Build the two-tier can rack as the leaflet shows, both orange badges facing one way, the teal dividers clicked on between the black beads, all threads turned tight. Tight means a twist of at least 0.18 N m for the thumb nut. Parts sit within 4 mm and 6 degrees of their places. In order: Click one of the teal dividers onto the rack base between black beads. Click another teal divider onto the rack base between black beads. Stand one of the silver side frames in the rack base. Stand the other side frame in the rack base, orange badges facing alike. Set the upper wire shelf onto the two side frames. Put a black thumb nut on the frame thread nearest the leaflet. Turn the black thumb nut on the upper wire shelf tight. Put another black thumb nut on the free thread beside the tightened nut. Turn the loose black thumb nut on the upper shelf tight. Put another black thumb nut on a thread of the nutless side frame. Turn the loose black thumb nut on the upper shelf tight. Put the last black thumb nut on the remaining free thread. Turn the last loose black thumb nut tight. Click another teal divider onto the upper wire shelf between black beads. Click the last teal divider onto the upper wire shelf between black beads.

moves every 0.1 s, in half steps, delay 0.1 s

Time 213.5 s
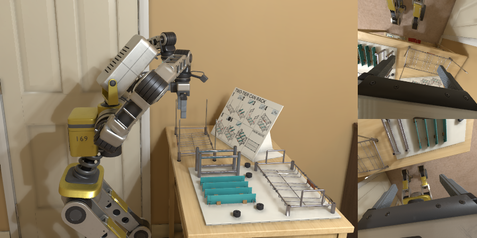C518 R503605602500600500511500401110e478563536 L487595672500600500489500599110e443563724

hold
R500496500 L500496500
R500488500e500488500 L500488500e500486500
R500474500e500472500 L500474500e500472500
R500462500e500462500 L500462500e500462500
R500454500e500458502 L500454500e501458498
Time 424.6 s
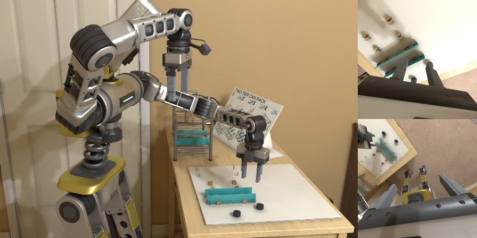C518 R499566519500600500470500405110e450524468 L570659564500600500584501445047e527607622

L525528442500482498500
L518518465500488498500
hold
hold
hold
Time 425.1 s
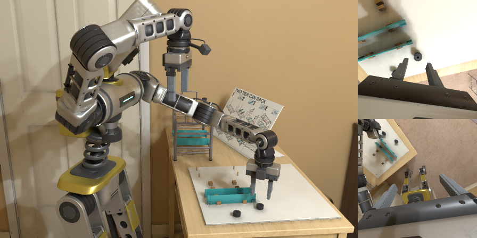C518 R499566519500600500470500405110e450524468 L575666550500600501591501459047e526606603

L500500500
hold
hold
L502516500
L502534501500498500500
L500544502
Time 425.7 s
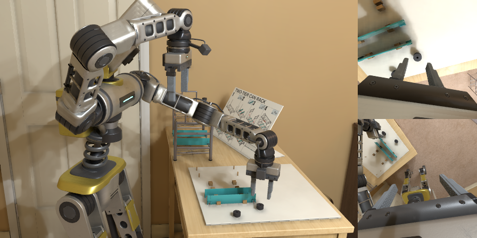C518 R499566519500600500470500405110e450524468 L575668550500600501591500459047e526606602

L502546501500498500500
L502540501
L500528500
L500514500
L500504500
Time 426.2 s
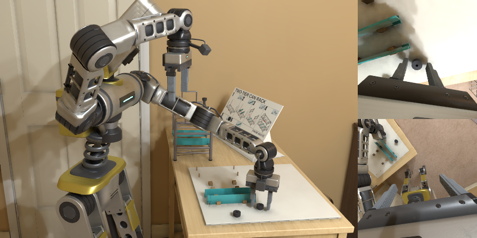C518 R499566519500600500470500405110e450524468 L576678551500600501592500460047e524609599

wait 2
L500500500
Le507486502
Le509478504
Le509478502
Le508478500
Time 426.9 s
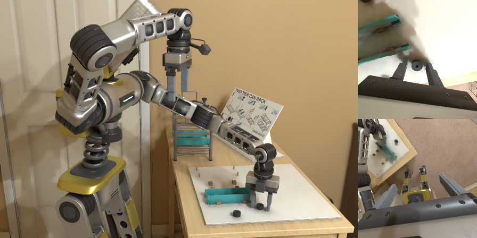C518 R499566519500600500470500405110e450524468 L576679551500600501592500460047e525607599

Le508478500
Le508478498
Le507478496
Le505478497
Le505480495
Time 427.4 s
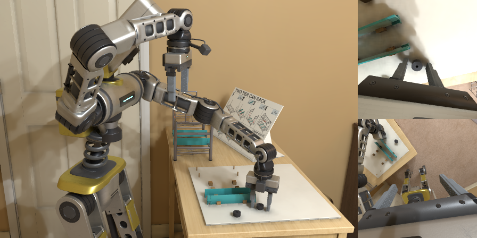C518 R499566519500600500470500405110e450524468 L576679551500600501592500460047e527601598

hold
hold
hold
L500500500500500500460
L500500500500500500460
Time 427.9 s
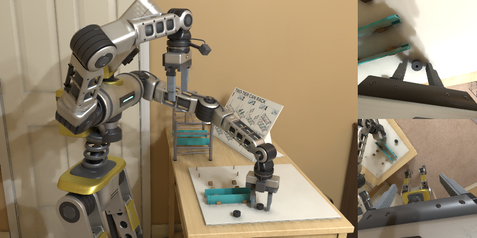C518 R499566519500600500470500405110e450524468 L576679551500600501592500460047e527598598

L500500500500500500460
L500502500500500500490
L500494500500500500490
L499474502500500500490
L497450511500496500500
